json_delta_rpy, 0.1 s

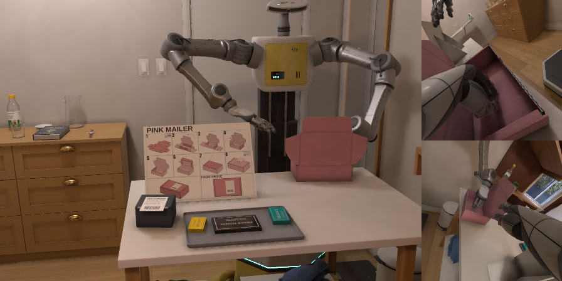R 531 -247 171, 8 15 -99, 50 85 17, 40, tips 30 104 102, 29 155 105, 5 166 110, -19 155 107. L 589 85 17, -1 0 -100, 9 100 0, 16, tips 17 -37 132, 25 -69 134, 6 -69 134, -11 -44 70. Base. Camera 2360 -526 633, -97 6 -25, 6 100 -2

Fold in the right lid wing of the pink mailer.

{"right": {"position": {"x": 11.6, "y": 3.7, "z": -13.8}, "rotation": {"roll": 0.7, "pitch": -0.6, "yaw": -2.4}, "middle": {"middle_x": 0.3, "middle_y": 0.5, "middle_z": -1.1}}, "left": {"grip": 0.24}}
